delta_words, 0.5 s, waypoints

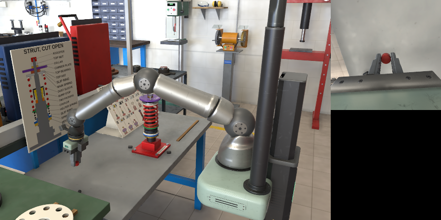R -408 676 1189, -13 99 6, 46 0 89, 23. Base. Camera 1483, 0 34 94, 100 1 0

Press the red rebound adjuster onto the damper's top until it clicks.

R right 117 up 119 away 104 ccw 1 close 23 B500500500
